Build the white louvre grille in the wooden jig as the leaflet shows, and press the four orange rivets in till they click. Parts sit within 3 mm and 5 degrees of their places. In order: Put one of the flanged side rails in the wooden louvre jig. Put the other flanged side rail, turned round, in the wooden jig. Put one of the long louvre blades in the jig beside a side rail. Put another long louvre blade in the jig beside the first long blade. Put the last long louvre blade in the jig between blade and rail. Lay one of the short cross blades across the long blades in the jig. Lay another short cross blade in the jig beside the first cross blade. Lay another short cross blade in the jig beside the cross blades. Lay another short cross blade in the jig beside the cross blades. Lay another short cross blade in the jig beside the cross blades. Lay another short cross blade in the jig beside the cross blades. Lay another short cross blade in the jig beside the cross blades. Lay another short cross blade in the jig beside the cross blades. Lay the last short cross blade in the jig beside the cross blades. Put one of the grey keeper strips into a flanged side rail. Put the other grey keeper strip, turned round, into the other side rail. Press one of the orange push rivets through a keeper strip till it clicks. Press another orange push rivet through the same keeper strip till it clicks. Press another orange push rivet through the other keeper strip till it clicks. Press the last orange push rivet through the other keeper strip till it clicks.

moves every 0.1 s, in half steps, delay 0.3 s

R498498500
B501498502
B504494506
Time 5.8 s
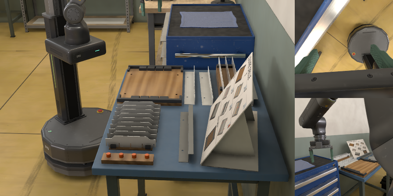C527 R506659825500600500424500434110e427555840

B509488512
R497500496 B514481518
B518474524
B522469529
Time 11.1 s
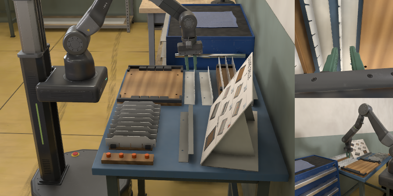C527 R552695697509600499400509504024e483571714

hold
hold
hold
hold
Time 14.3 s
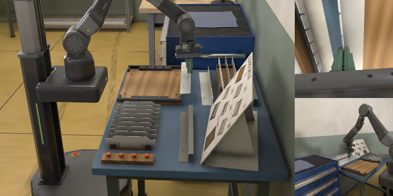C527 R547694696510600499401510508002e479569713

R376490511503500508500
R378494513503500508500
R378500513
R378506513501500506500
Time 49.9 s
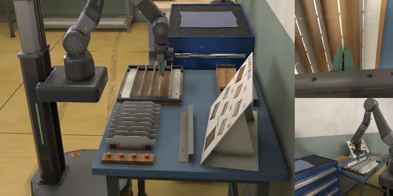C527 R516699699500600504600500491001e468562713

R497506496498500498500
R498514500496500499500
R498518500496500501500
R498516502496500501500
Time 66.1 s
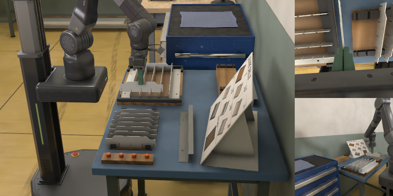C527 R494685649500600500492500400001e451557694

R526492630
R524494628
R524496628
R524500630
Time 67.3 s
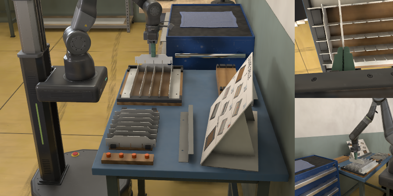C527 R507686725500600499492499400001e450555724

hold
hold
hold
hold
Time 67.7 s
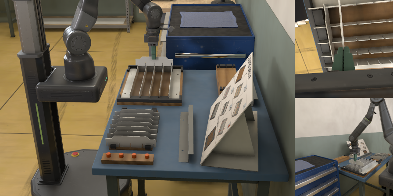C527 R508689726500600500492500400001e452556725

R498500498
R497500496
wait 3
R500508500500500502500
R500518500
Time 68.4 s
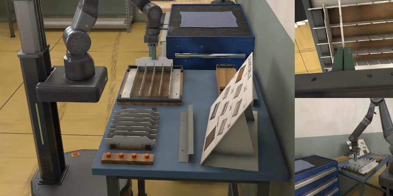C527 R507689726500600500492500400001e452556725

R500522500
R498522500
R498528500
R498534500
R500534500
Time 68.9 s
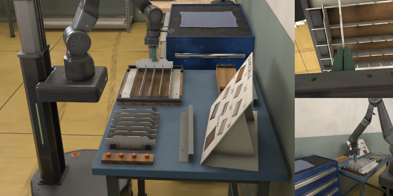C527 R508692726499600500492500400001e456557726

R500526500
R498514498
hold
hold
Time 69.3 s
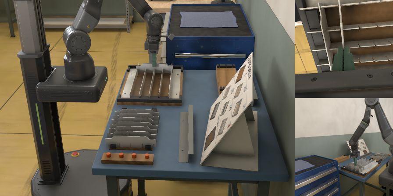C527 R508699726499600500492500400001e462560728

R498500500500500500519
hold
hold
hold
hold
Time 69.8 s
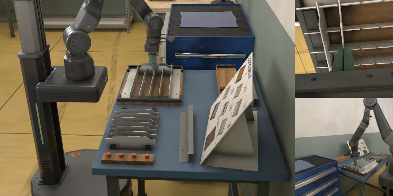C527 R508701726499600500492500400001e464561729

R500500498
R500492498
R500476498
R497460490
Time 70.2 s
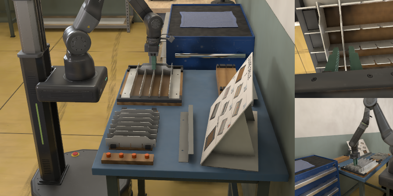C527 R508701726499600500492500400020e464561729

R494450477
R490452447
R482462412
R477474388
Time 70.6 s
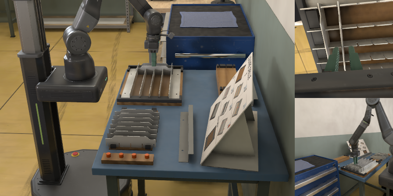C527 R507695725499600500492500400020e460559727

R476482380
R477488378
R477492376
R475494376
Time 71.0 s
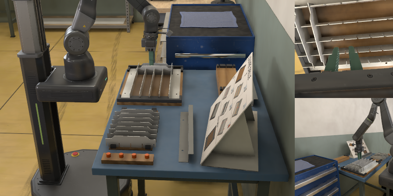C527 R504688706499600501492500400020e451555718

R475496376
R477498376
R477498374
R477500374
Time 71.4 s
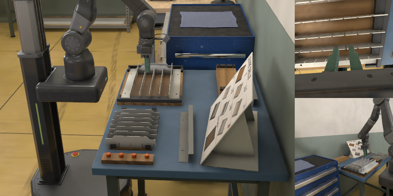C527 R499686679500600501492501400020e449555708

R475502376
R475504376
R475506376498500498500
R478516384
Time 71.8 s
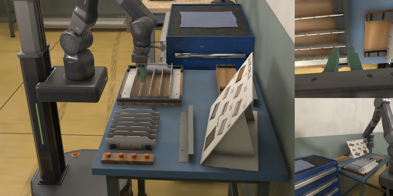C527 R495686652500600501492501400020e452557696

R480526396
R486534423
R491536457
R496528484
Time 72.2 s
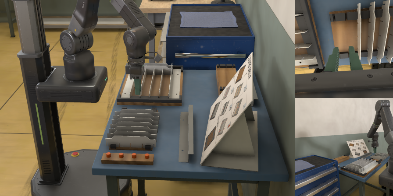C527 R490688627501600501492501400020e454561682

hold
R500502502
hold
hold
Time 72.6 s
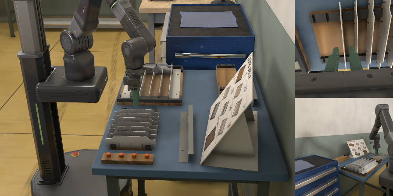C527 R489695618500600500492500400020e458566672

hold
hold
R499498504
hold
R499498504
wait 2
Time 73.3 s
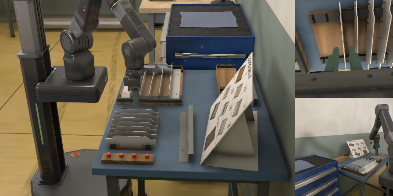C527 R489695618500600500492500400020e459567672

R498506502
R498514502
R500526502
R500536500
R498532502
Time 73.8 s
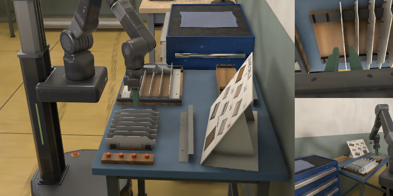C527 R489695619500600500492500400020e459567672

R498520502500502500480
R498508502
R498502502500500500500
hold
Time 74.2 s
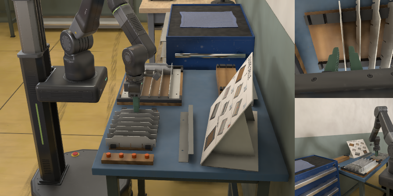C527 R489702619500600500492500400020e462570669

hold
hold
R498496502
R498486502
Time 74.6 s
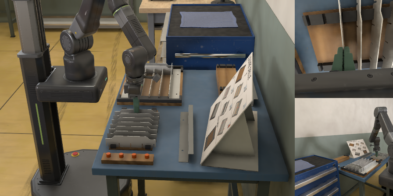C527 R489703619500600500491500400001e463571668

R498474502
R500464502
R501454504
R503444520
R506440542
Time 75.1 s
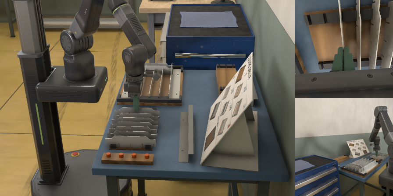C527 R489701619500600500491500400001e461569669

R514450579
R519464608
R521476624
R524482628
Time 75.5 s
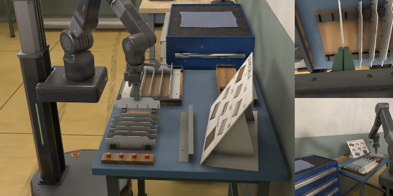C527 R490690623500600500491500400001e456564677

R524486628
R524488628
R524490630
R524492630
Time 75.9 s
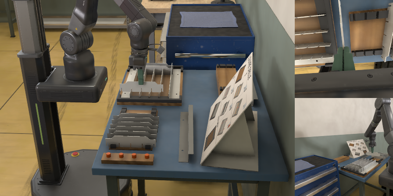C527 R494684648500600500491500400001e451557693

R524494630
R524496628
R524500628
R523504626
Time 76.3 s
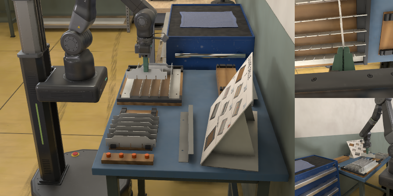C527 R499682675500600499491499400001e446554706

R522514616
R519524600
R514532565
R507534529
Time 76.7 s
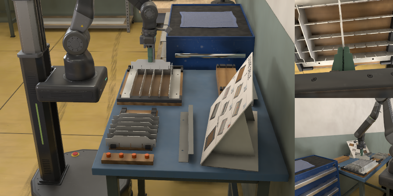C527 R504682702500600499491499400001e445553715

R503522508
hold
R498500500
hold
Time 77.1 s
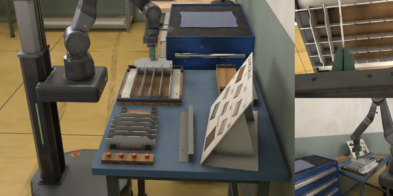C527 R507688717500600499491499400001e451555721

hold
hold
R500500498
hold
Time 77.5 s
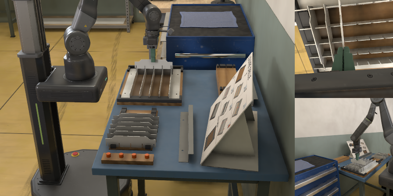C527 R507689718500600500491500400001e452556721

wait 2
R500508498
R500518500
R500522500
R498522500
R498528498
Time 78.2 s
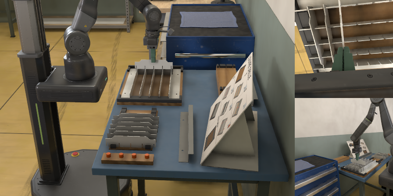C527 R507690717500600500491500400001e453556722

R498534500
R498534500
R498526500
R498514500
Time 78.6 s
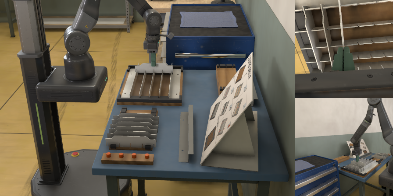C527 R507695717500600500491500400001e458558723

hold
hold
R500500498500500500519
hold
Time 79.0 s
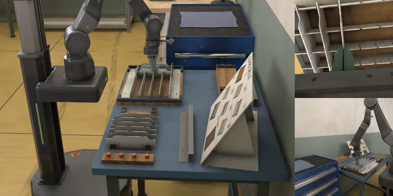C527 R507701717500600500491500400001e464561724

hold
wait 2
R498500500
R498492500
R498476500
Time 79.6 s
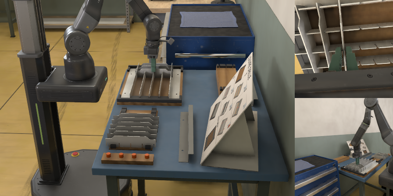C527 R507701717500600500491500400019e464561724

R497460492
R494450477
R490452447
R482462412
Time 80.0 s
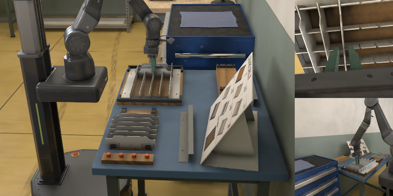C527 R507699717500600500491500400020e462560724

R477474388
R476484380
R477488378
R477492376
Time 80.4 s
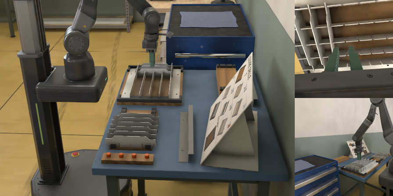C527 R505689706500600500491500400020e452555717

R475494376
R475496376
R475498376
R475498376
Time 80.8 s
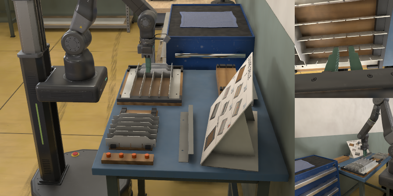C527 R501686680500600501491501400020e450555707

R477500376
R477502376
R475506378
R475508378
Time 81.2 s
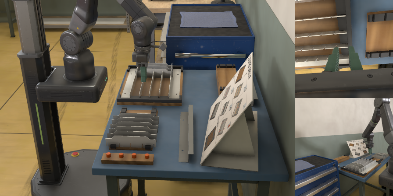C527 R496686654500600501491501400020e452557695

R478514384
R480526396
R484534424
R492536459
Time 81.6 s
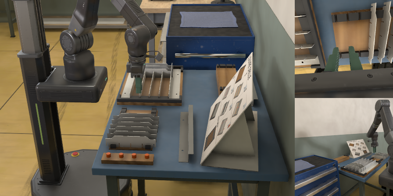C527 R491687628500600501491501400020e455562681

R496528486
hold
hold
hold
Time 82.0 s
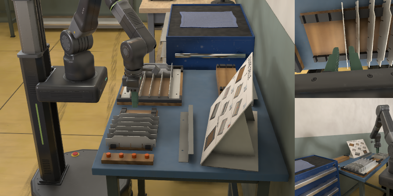C527 R488693611500600501491501400020e458568668

R500500502
hold
hold
R501498504
hold
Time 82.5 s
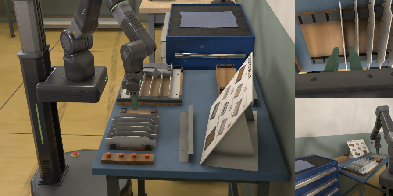C527 R488695610500600500491500400020e459569667

hold
hold
R498506500
R498516500
R498528500
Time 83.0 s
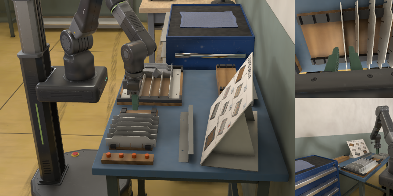C527 R488695610500600500491500400020e459569667

R498534502
R498530502
R498520502500500500480
R498510502
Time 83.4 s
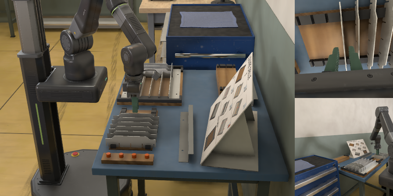C527 R488698610500600500491500400020e461571666

hold
hold
R498496502
R498486502
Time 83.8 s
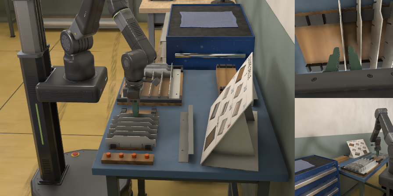C527 R488704610500600500491500400007e463573663

R498474502
R500462502
R501454504
R503446520
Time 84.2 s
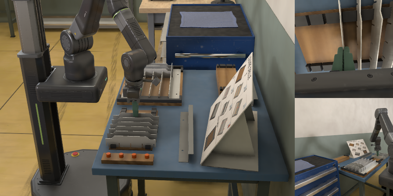C527 R488703610500600500491500400001e462573664

R506440542
R514450577
R519464608
R523474624
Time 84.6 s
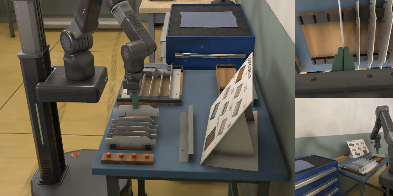C527 R489693612500600500491500400001e458568669

R524480628
R524486628
R524488628
R524490628
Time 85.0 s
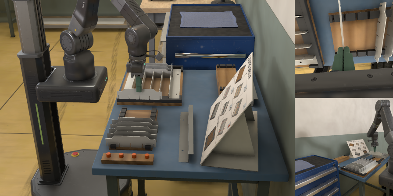C527 R492685632500600500491500400001e454560684

R524492628
R524494628
R524496628
R524498628
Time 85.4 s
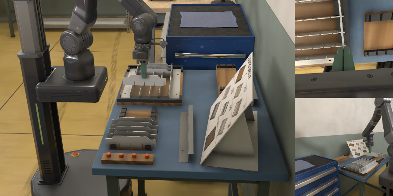C527 R497682660500600499491499400001e449555699

R525502626
R524514616
R519526598
R512534563
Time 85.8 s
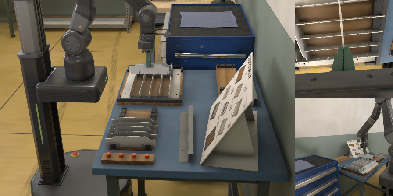C527 R502682687500600499491499400001e446553710

R507534529
R503522508
R500506502
hold
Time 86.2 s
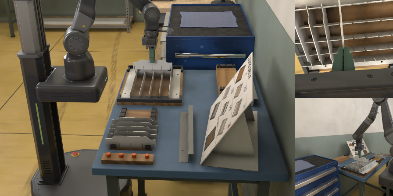C527 R506686707500600499491499400001e450555717

hold
hold
hold
hold
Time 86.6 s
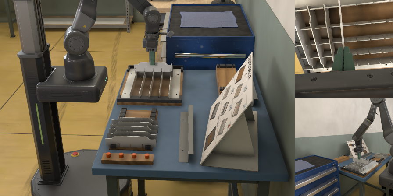C527 R506689708500600500491500400001e453556718

R498500498
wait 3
R500508500
R500518500
R500522500
R498522500
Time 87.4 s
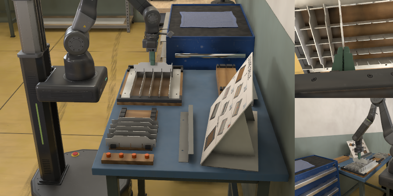C527 R506689708500600500491500400001e453556718

R498528500
R500534500
R500534500
R498526500
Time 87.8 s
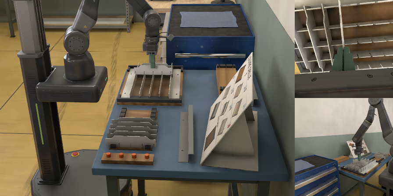C527 R506694708500600500491500400001e457557718

R498514500
hold
hold
R498500500500500500519
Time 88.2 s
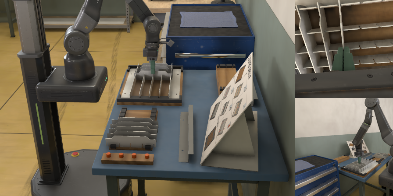C527 R506701708500600500491500400001e464560719

hold
hold
hold
hold
hold
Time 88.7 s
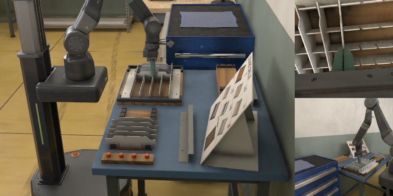C527 R506701708500600500491500400007e465561719

R500492498
R500476498
R497460492
R494450477
R490452449
